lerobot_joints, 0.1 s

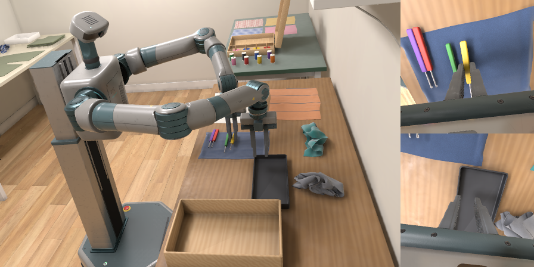R joints 98 30 -100 77 98 -85 -41, 715 -209 84, 0 0 -100, 100 -6 0, 32. L joints 101 14 -110 94 100 -72 158, 600 6 29, 0 0 -100, 99 -14 0, 13. Torso joints 606. Base. Camera 711 -1421 895, -15 85 -50, 99 10 -13
{"right_j1.pos": 97.8, "right_j2.pos": 30.4, "right_j3.pos": -100.0, "right_j4.pos": 77.4, "right_j5.pos": 97.8, "right_j6.pos": -85.2, "right_j7.pos": -40.7, "right_grip.pos": 25, "left_j1.pos": 100.6, "left_j2.pos": 14.0, "left_j3.pos": -110.0, "left_j4.pos": 93.7, "left_j5.pos": 99.5, "left_j6.pos": -71.9, "left_j7.pos": 158.5, "left_grip.pos": 10, "t1.pos": 605.9, "forward.pos": 0.0, "left.pos": 0.0, "turn_left.pos": 0.0}

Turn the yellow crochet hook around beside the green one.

{"right_j1.pos": 97.8, "right_j2.pos": 30.4, "right_j3.pos": -100.0, "right_j4.pos": 77.4, "right_j5.pos": 97.8, "right_j6.pos": -85.2, "right_j7.pos": -40.7, "right_grip.pos": 25, "left_j1.pos": 100.5, "left_j2.pos": 14.0, "left_j3.pos": -110.1, "left_j4.pos": 93.6, "left_j5.pos": 99.5, "left_j6.pos": -71.9, "left_j7.pos": 158.9, "left_grip.pos": 7, "t1.pos": 605.9, "forward.pos": -0.1, "left.pos": -0.2, "turn_left.pos": 0.0}
